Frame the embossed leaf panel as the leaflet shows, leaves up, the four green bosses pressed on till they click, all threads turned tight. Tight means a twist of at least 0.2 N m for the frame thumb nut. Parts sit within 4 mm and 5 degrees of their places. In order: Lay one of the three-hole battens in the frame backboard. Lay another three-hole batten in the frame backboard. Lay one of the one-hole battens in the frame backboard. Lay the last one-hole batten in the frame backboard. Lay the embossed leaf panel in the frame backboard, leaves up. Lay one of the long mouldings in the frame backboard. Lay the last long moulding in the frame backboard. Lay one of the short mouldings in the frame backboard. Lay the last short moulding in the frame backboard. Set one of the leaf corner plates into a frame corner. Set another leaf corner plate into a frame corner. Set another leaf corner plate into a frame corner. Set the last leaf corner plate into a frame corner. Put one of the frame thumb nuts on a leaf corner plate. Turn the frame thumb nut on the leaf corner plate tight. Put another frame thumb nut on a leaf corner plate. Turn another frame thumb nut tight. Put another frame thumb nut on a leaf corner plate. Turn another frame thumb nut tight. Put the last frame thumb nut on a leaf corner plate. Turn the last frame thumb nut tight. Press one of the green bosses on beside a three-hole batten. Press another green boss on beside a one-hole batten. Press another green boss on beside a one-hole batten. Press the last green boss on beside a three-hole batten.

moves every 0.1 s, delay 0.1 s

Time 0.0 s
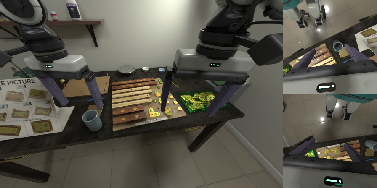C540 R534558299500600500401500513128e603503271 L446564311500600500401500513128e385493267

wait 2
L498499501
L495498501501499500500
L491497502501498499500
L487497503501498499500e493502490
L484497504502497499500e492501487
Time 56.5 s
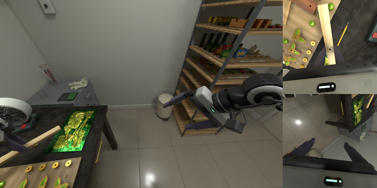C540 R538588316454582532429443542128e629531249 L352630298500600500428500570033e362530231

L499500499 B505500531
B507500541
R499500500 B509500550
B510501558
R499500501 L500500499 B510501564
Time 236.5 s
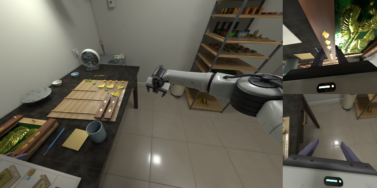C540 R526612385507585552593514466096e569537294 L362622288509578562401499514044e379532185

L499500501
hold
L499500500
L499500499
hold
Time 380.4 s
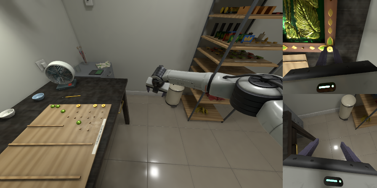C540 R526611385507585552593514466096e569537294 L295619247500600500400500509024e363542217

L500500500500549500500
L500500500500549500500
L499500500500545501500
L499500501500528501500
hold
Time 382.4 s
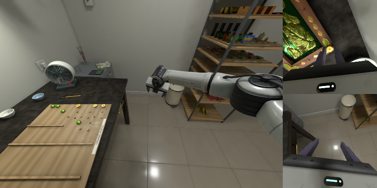C540 R526611385507585552593514466096e569537294 L295619247499600500404500527033e363542217

L500500500500449500500
L500500500500449500500
L500500500501453500500
L500500500501471500500
L500500499500490499500
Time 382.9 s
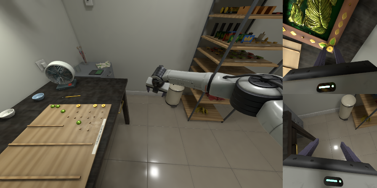C540 R526611385507585552593514466096e569537294 L295619247499600500416500446033e363542217

hold
L501500501500500500468
hold
hold
hold
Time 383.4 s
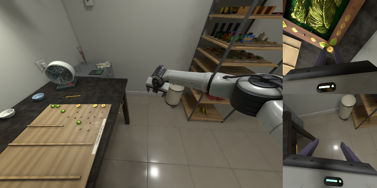C540 R526611385507585552593514466096e569537294 L295619247500600500417500445024e363542217

L500500500
hold
L500500500500504500500
L500500500500521500500
L500500500500540500500
L500500500500548500500
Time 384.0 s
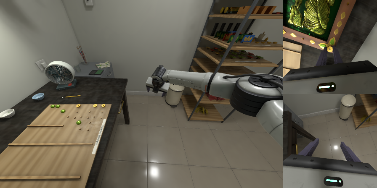C540 R526611385507585552593514466096e569537294 L295619247500600500404500474024e363542217

L500500500500549500500
L500500500500549500500
L499500500500550500500
L499500500500551501500
L499500500500547501500
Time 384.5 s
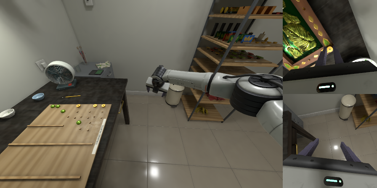C540 R526611385507585552593514466096e569537294 L295619247501600500415500553026e363542217

L499500500500529501500
L500500501500510500500
hold
hold
L500500501500501500510
L500500501500501500509
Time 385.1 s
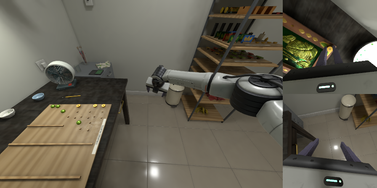C540 R526611385507585552593514466096e569537294 L295619247500600500439500579024e363542217

hold
hold
L500500499500496500500
L500500499500478500500
L500500500500459500500
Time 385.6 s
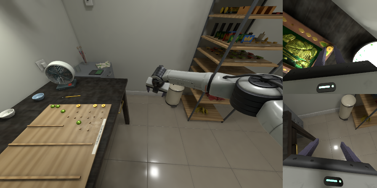C540 R526611385507585552593514466096e569537294 L295619247500600500428500570033e363542217

L500500500500451500500
L500500499500449500500
L500500499500449500500
L500500500500449500500
L500500500500449500500
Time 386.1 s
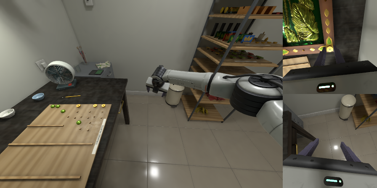C540 R526611385507585552593514466096e569537294 L295619247500600500400500490033e363542217

L500500500500453500500
L500500500500471500500
hold
L500500500500499499500
L500500500500500499468
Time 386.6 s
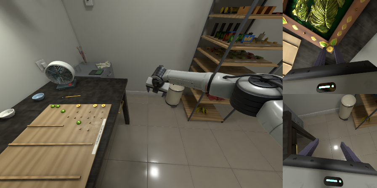C540 R526611385507585552593514466096e569537294 L295619247500600500420500439033e363542217

hold
hold
hold
L500500500500504500500
L500500500500521500500
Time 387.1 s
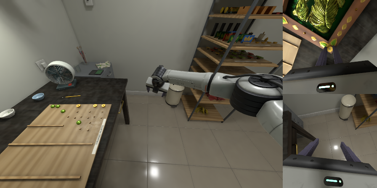C540 R526611385507585552593514466096e569537294 L295619247500600500419500441024e363542218

L500500500500540501500
L500500500500548501500
L500500500500550500500
L500500500500550500500
L500500499500549500500
